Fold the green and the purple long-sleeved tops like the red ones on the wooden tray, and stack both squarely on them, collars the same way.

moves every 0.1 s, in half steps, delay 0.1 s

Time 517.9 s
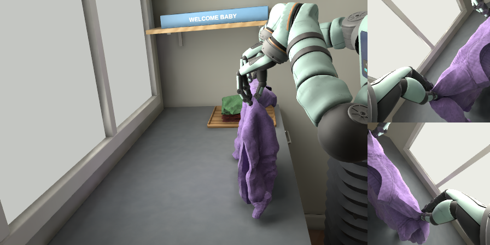C519 R548552502496600500400496498000t513533605i519543606m505543606e581535573 L536552442496600501593504465000t513470605i519459605m504461606e560549370

R513442499 L513442499498500495500e488440498
R513450501500500496500 L513450499e494448498
R511466500 L511466500
R506478500 L508478501501500498500
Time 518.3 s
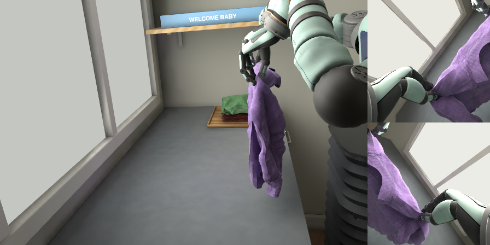C519 R550541502499600500400499498000t513533605i519543606m505543606e580521573 L538541442499600500594501465000t513470605i519459605m504461606e558534369

R502488501
hold
hold
hold
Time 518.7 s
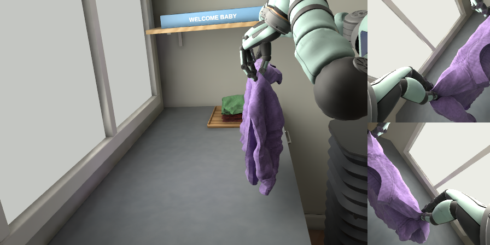C519 R550539502500600500400500498000t513533605i519543606m505543606e581519573 L539539442500600500594500465000t513470605i519459605m504461606e558531369

hold
hold
hold
hold
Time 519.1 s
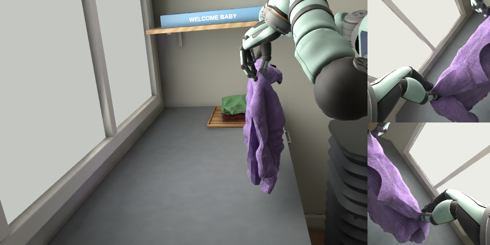C519 R550539502500600500400500498000t513533605i519543606m505543606e581519573 L539539442500600500594500465000t513470605i519459605m504461606e558531369

hold
hold
hold
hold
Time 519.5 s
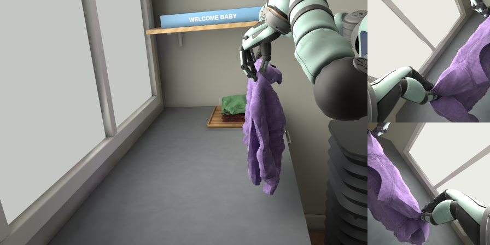C519 R550539502500600500400500498000t513533605i519543606m505543606e581519573 L539539442500600500594500465000t513470605i519459605m504461606e558531369

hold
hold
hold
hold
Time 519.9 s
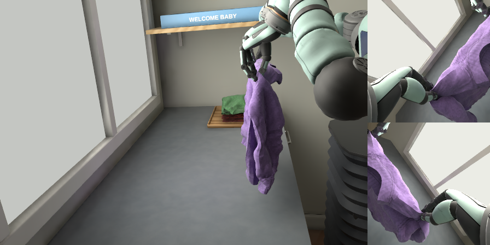C519 R550539502500600500400500498000t513533605i519543606m505543606e581519573 L539539442500600500594500465000t513470605i519459605m504461606e558531369

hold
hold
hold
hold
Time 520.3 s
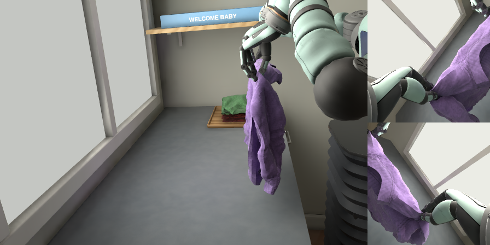C519 R550539502500600500400500498000t513533605i519543606m505543606e581519573 L539539442500600500594500465000t513470605i519459605m504461606e558531369

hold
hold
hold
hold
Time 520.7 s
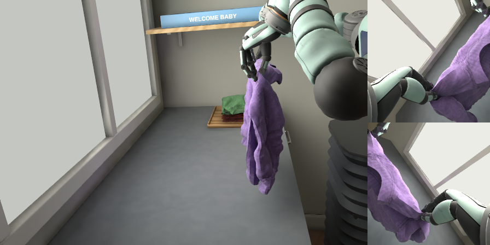C519 R550539502500600500400500498000t513533605i519543606m505543606e581519573 L539539442500600500594500465000t513470605i519459605m504461606e558531369

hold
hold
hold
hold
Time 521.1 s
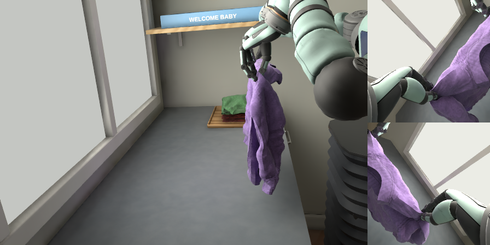C519 R550539502500600500400500498000t513533605i519543606m505543606e581519573 L539539442500600500594500465000t513470605i519459605m504461606e558531369

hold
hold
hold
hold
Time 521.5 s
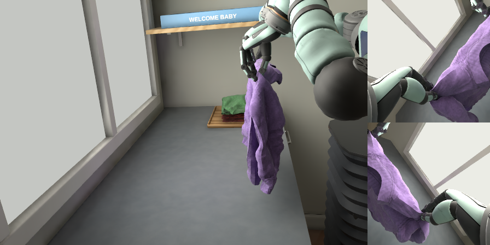C519 R550539502500600500400500498000t513533605i519543606m505543606e581519573 L539539442500600500594500465000t513470605i519459605m504461606e558531369

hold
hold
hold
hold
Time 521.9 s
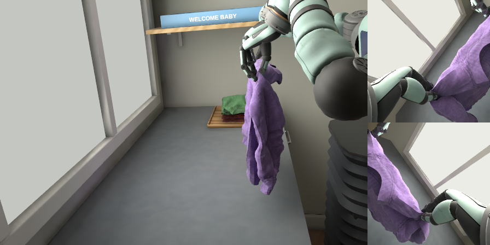C519 R550539502500600500400500498000t513533605i519543606m505543606e581519573 L539539442500600500594500465000t513470605i519459605m504461606e558531369

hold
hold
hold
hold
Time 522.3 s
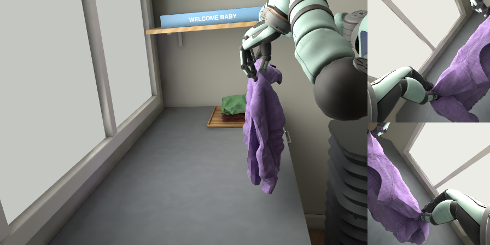C519 R550539502500600500400500498000t513533605i519543606m505543606e581519573 L539539442500600500594500465000t513470605i519459605m504461606e558531369

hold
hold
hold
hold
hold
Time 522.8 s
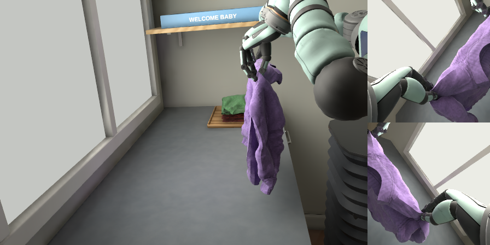C519 R550539502500600500400500498000t513533605i519543606m505543606e581519573 L539539442500600500594500465000t513470605i519459605m504461606e558531369

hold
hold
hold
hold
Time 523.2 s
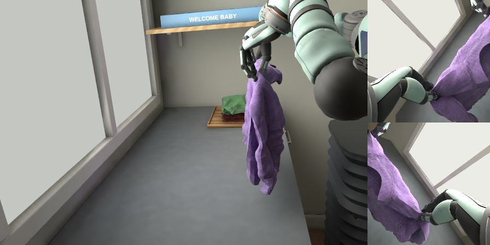C519 R550539502500600500400500498000t513533605i519543606m505543606e581519573 L539539442500600500594500465000t513470605i519459605m504461606e558531369

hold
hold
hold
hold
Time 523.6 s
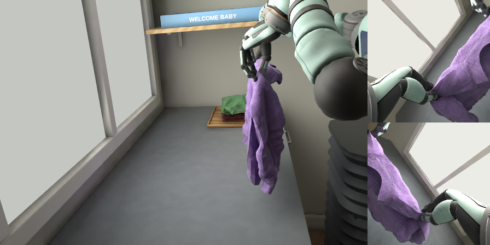C519 R550539502500600500400500498000t513533605i519543606m505543606e581519573 L539539442500600500594500465000t513470605i519459605m504461606e558531369

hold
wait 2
R509498499 L509496499
R516498497 L516496497
R527498497 L526498495
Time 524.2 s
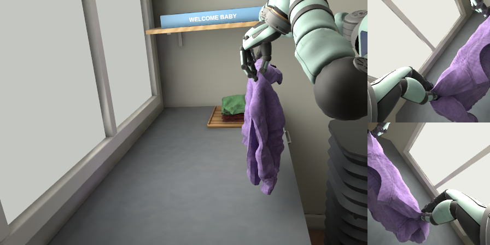C519 R551539501500600500400500498000t513533605i519543606m505543606e581518573 L539539442500600500594500465000t513470605i519459605m504461606e558531368

R534500496e502492501 L533502493
R532508495 L532508495
R523516496 L523516496
R506534500501500498500 L506534500e502538501
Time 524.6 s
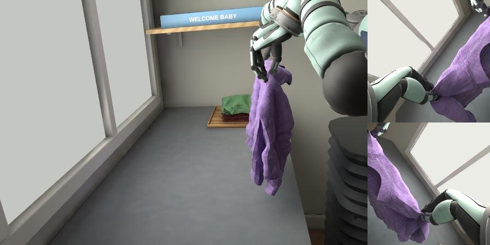C519 R556540500499600500400499498000t513533605i519543606m505543606e581516573 L545541441499600500594501465000t513470605i519459605m504461606e560529366

R492550503 L492550503e499564508
R478550507 L477550504e501570515
R467542509 L466540506
R455536511 L455534511
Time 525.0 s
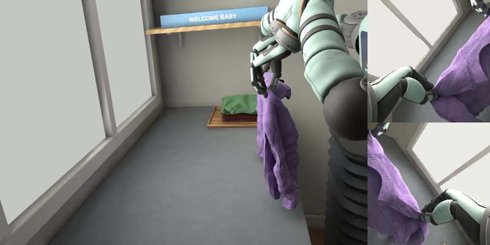C519 R555550501500600500400500498000t513533605i519543606m505543606e581525574 L543551441500600500594500465000t513470605i519459605m504461606e561540366

R448532512e503574493 L448530512
R444530513e502574488 L444530513
R441530514e503568486 L442530512
R444534513 L444532511
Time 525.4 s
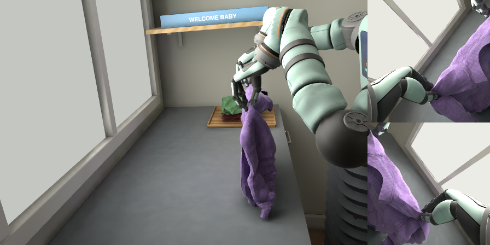C519 R543558503501600500400501498000t513533605i519543606m505543606e581540572 L532558443501600500594500465000t513470605i519459605m504461606e560554372

R449536511 L449534511e510560542
R453536510 L453538510499500502500e512558543
R455536511 L456538509e511550538
R453538510 L453538510e510542536
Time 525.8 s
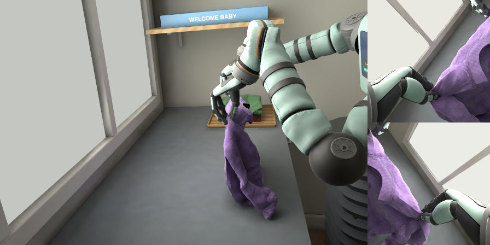C519 R531567505501600500400501498000t513533605i519543606m505543606e582552569 L519567446501600500593499465000t513470605i519459605m504461606e562566381

R453540510 L453538510
R455542511 L456540509
R455540511 L456542509
R455540511 L456540509
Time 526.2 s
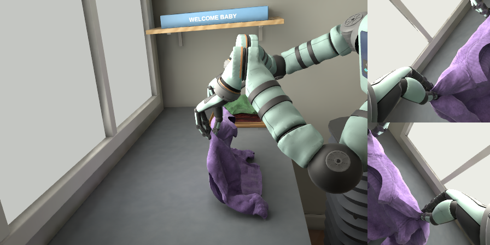C519 R521577507501600500400501499000t513533605i519543606m505543606e583559565 L509577448501600500594499465000t513470605i519459605m504461606e564573387

R455542511 L456540509
R456542509 L456540509
R458542510 L456542509
R458542510500500500500 L458542510500500500500
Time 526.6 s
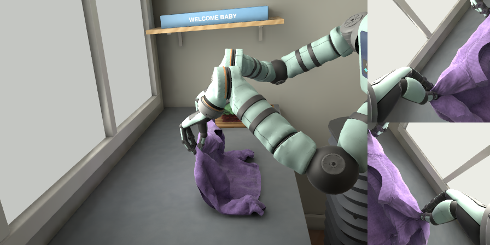C519 R510587509501600500400501498000t513533605i519543606m505543606e583563562 L499587450501600500594499465000t513470605i519459605m504461606e564576392

R458544510 L458542510498500499500
R458544510500500500500 L458542510498500499500
R458544510501500498500 L459542508
R458544510 L459542508500500500500
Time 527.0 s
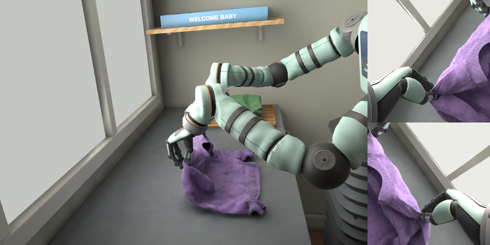C519 R501597511502600500400502498000t513533605i519543606m505543606e582564557 L489598452503600499593497465000t513470605i519459605m504461606e562576397

R460542510500500500500 L459542508501500498500
R462542509501500498500 L460542508499500497500
R462542509501500498500 L462540509
R465536508 L466536506500500500500
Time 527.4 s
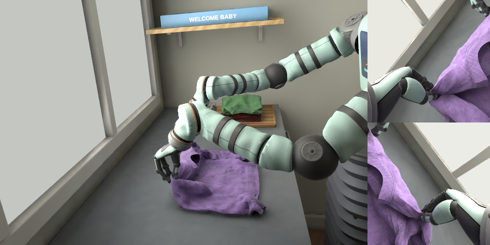C519 R492608513505600500400505498000t513533605i519543606m505543606e578563550 L480608453505600498593495465000t513470605i519459605m504461606e559574403

R472530506498500499500 L473530505500500500500
R479524505 L477522504500500500500
R485516505500500500500 L483516504500500500500
R492508505 L491510501
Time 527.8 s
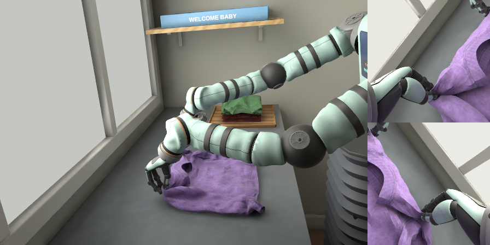C519 R485617514507600500400507498000t513533605i519543606m505543606e575561541 L473617455506600498593493464000t513470605i519459605m504461606e556570410

R497504503 L496504500
hold
hold
hold
